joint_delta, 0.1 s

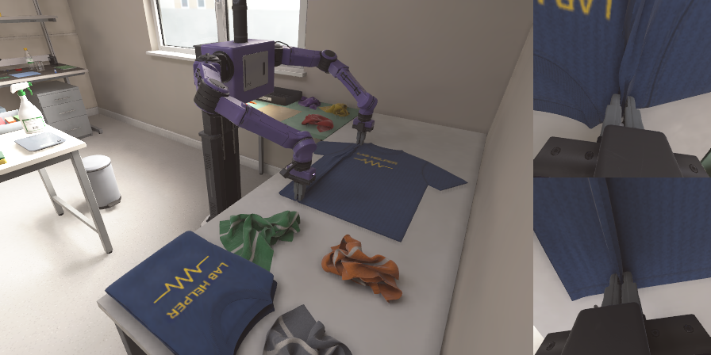R joints 86 52 64 87 -71 -72 -30, 523 -308 798, 0 0 -100, 100 -6 0, 6. L joints 84 46 67 75 -66 -74 -44, 564 313 797, 0 0 -100, -100 6 0, 8. Torso joints 776. Base. Camera 908 -1155 1416, -46 73 -50, 85 53 0

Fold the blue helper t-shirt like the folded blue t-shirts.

R514518517520512465512502 L518519513526506468518499 T502 B500500500
